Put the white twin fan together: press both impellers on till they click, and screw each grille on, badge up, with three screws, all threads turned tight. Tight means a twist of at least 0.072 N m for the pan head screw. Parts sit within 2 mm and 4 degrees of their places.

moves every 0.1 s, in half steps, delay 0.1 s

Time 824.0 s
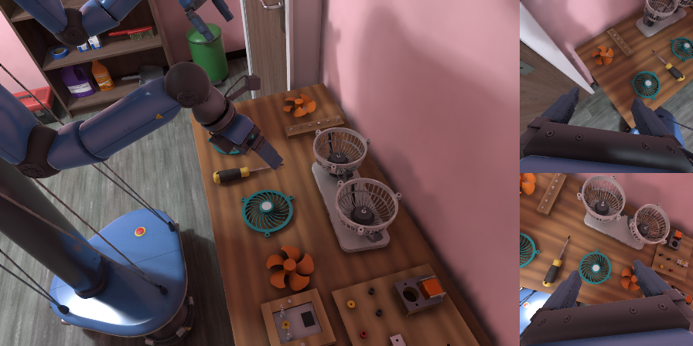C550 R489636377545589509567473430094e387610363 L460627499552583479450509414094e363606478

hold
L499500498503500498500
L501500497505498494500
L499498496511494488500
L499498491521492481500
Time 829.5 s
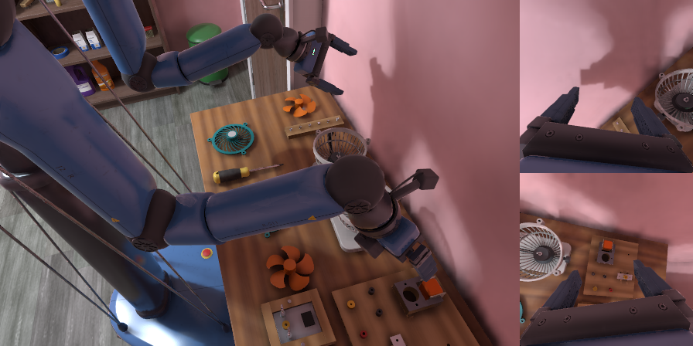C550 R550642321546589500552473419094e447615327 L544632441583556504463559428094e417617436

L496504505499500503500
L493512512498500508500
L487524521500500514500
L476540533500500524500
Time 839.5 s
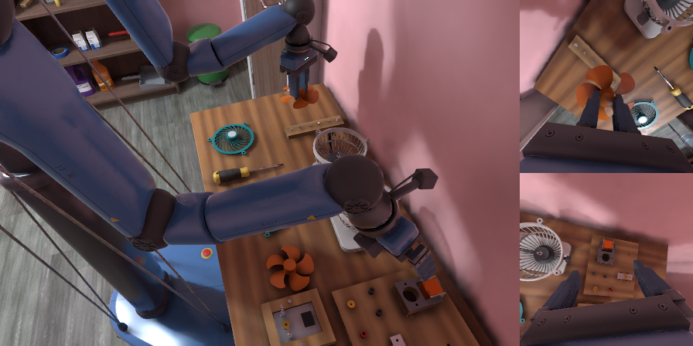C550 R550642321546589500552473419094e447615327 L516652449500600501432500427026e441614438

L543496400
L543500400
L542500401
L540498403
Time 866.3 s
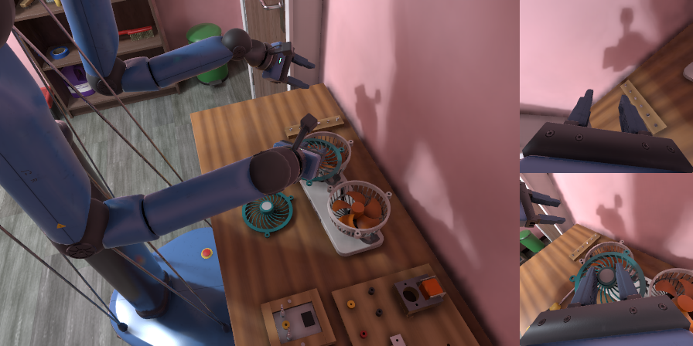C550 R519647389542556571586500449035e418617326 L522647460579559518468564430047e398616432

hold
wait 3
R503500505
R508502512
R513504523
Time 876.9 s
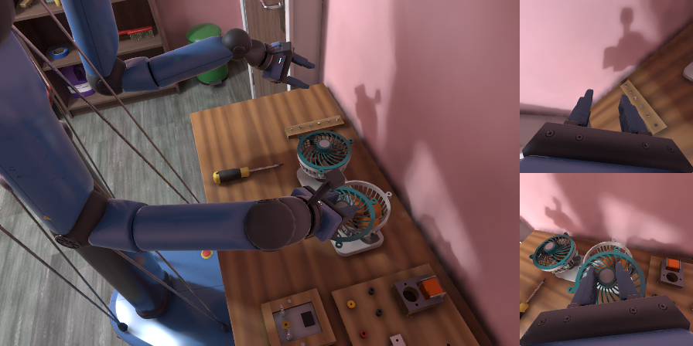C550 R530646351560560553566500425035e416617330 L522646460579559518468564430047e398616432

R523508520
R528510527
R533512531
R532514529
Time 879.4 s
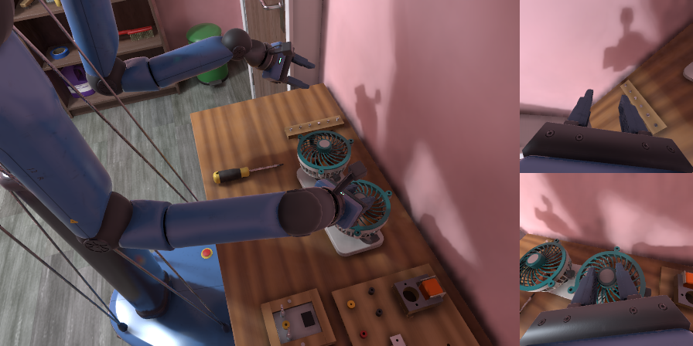C550 R541654361561559553566500425035e426617328 L522647460579559518468564430047e398616432

hold
hold
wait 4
R500496500 L500500500502502499511
R500494500 L500500500506504501500
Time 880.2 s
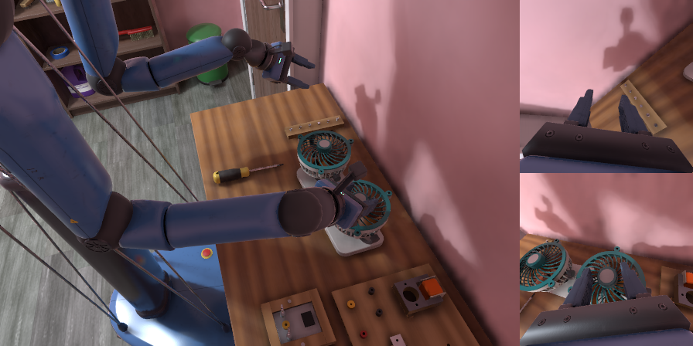C550 R542654361560559553566500425051e426617328 L522646460579559518468564430047e398616431

R499486498 L497504499512510504500
R498474497 L496506498523518506500
R489464495496502498500 L495510496538530510500
R481462494492504498500 L494514495553540515500
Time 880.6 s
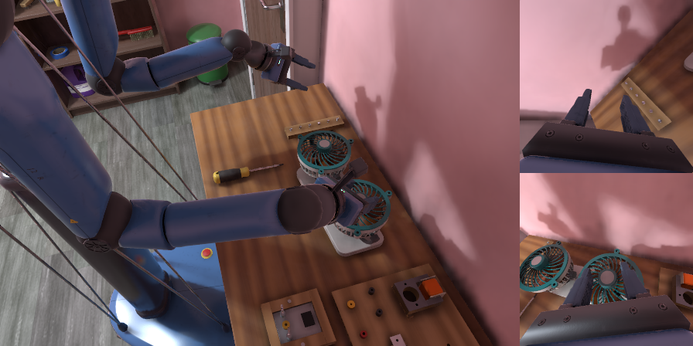C550 R541650360561559553566500425051e425617328 L522648460578559518459572444058e397615431

R467468486487506495500 L491518494566550515500
R454476478482510491500 L490520492576558519500
R436492471476512490500 L490520492581562523500
R428504469473514489500 L490520492581564523500
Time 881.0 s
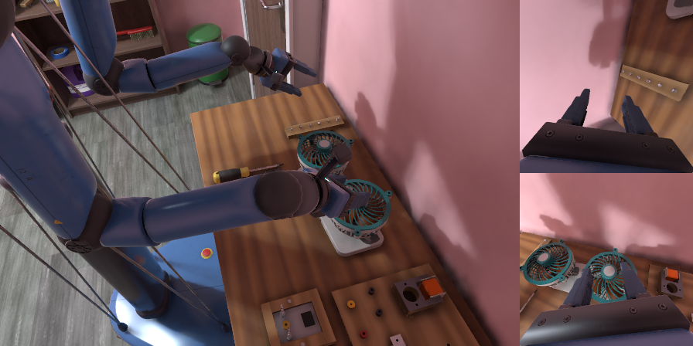C550 R533643357567562542561487422051e411616327 L520652458578560518438578507058e396615432

R431512470473514489500 L488522493581566523500
R438512472476512490500 L488522493582568521500
R454510478483510492500 L490522492581566523500
R471508486488506493500 L492522491581566523500
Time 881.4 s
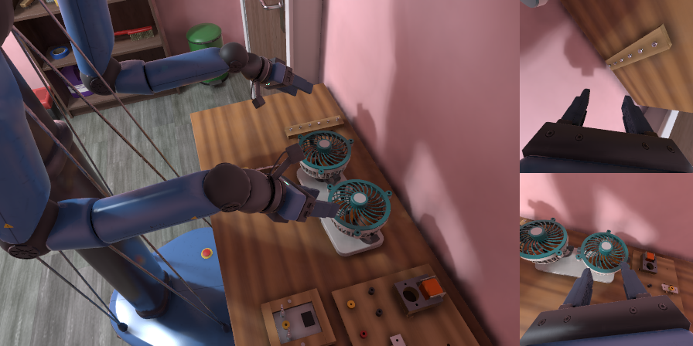C550 R518646350575563523551468420051e394611322 L517657457576562518449540576058e394615432

R486504493493504497500 L493522493581568523500
R493502497497502499500 L491524494580568521500
L490524492580568521500
L490522492580570521500
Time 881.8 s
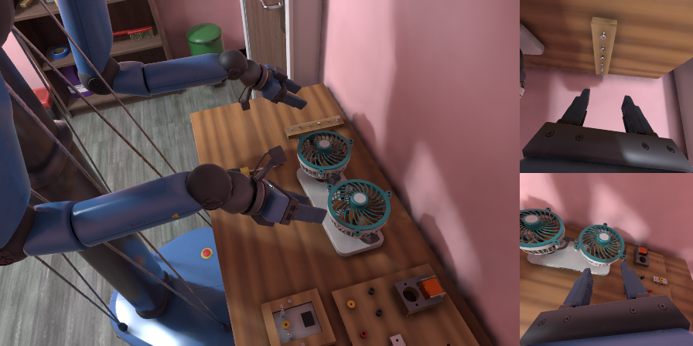C550 R515647349577562518549463421051e392610320 L515662455575564518495479598058e393615432

L490522492580570521500
L490522492580570521500
L490520492578570522500
L491522494578570522500
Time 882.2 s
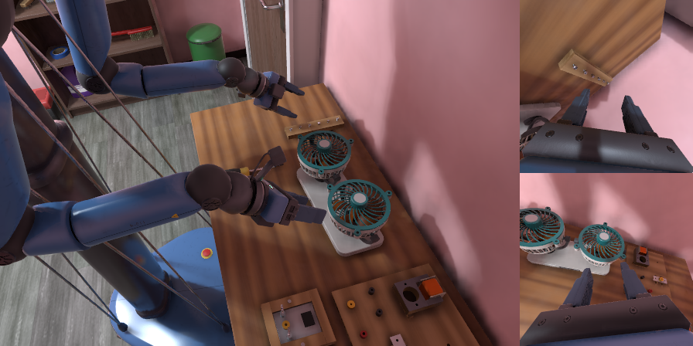C550 R515647349576562518549463421051e392610320 L513667453574566517547432557058e392614432

L491522494578570522500
L490522492577572520500
L488522493577572520500
L490522492577572520500
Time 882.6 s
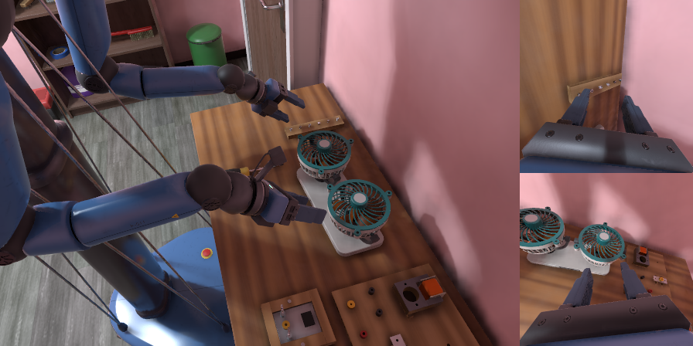C550 R515647349576562518549463421051e392610320 L511672452572567517569431480058e391614433

L490522492575572522500
L490520492571570519500
L491518494563562518500
L492516496553554515500
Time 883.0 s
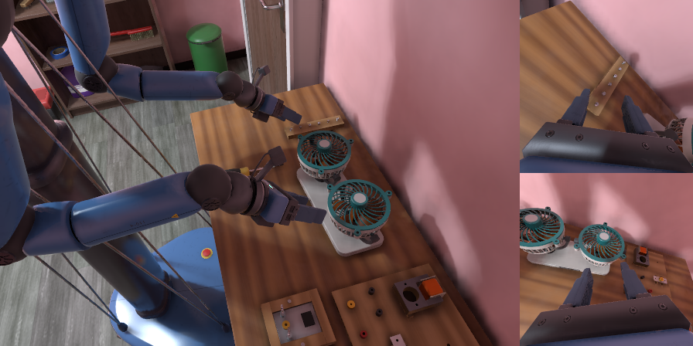C550 R515647349576562518549463421051e392610320 L509677450571569517549471418058e391614433

L495510496539540512500
L496508498527526508500
L499504498515516504500
L499502498506506501500
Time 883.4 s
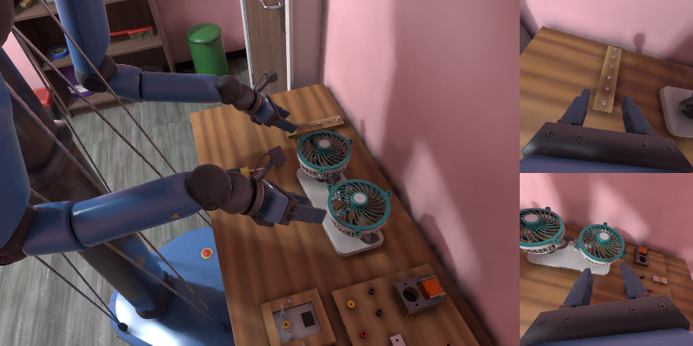C550 R515647349576562518549463421051e392610320 L508679449570570517525499403058e391614434

hold
L500500500500500500500
hold
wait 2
L503504501
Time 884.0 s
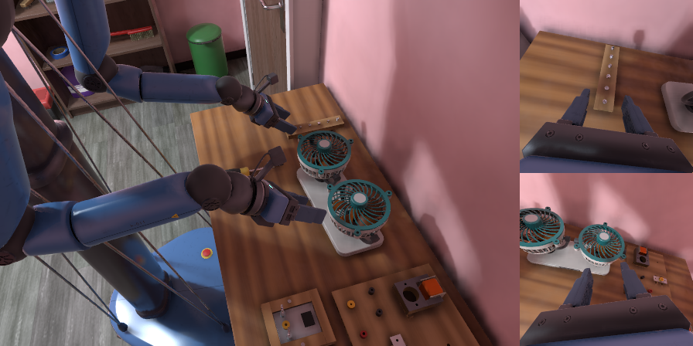C550 R515647349576562518549463421051e392610320 L508679449570570517524500403058e391614434

L506512501
L509520503500502500500
L512524504
L512524504
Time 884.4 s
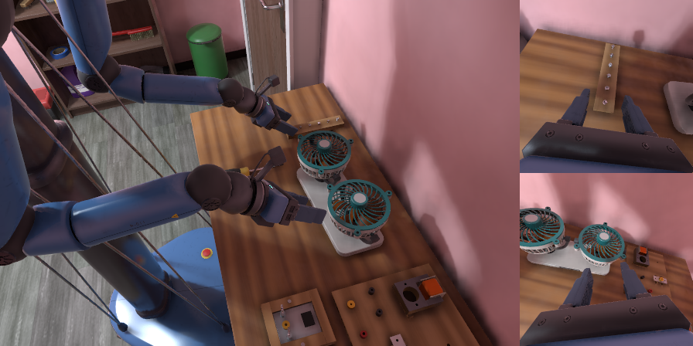C550 R515647349576562518549463421051e392610320 L510683450570570516523500403058e394615433

L508522502
L506514501
L502510499
L500504500
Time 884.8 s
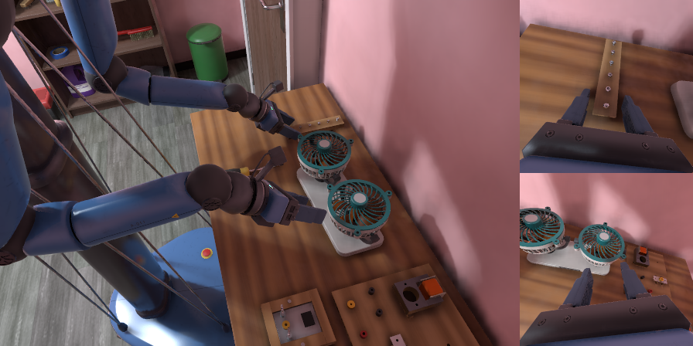C550 R515647349576562518549463421051e392610320 L511687450570570516523500403058e397615434

hold
hold
L500500500500500500460
L500500500500500500460
L500500500500500500460
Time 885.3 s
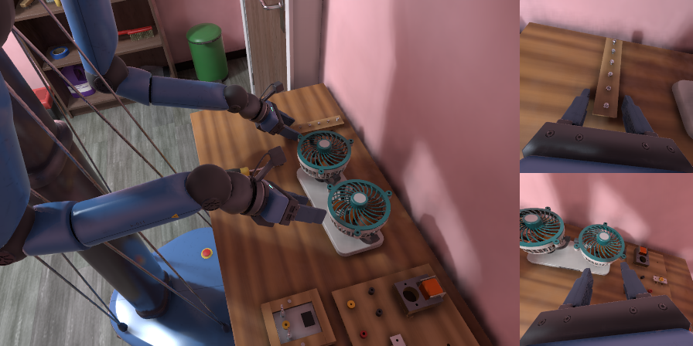C550 R515647349576562518549463421051e392610320 L511687450570570516523500403056e397615434

L500500500500500500460
L500500500500500500460
hold
hold
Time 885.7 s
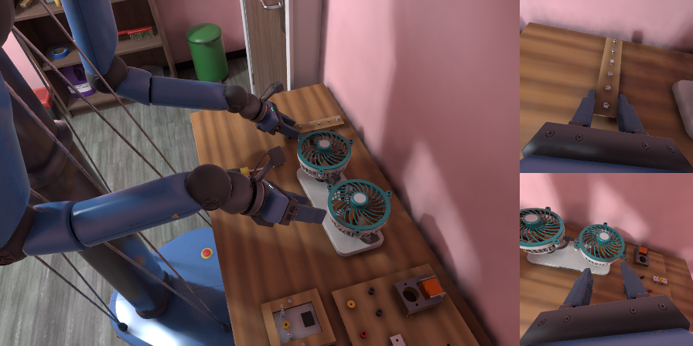C550 R515647349576562518549463421051e392610320 L511687450570570516523500403039e397615434

hold
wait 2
L496500498
L491500497
L482498495
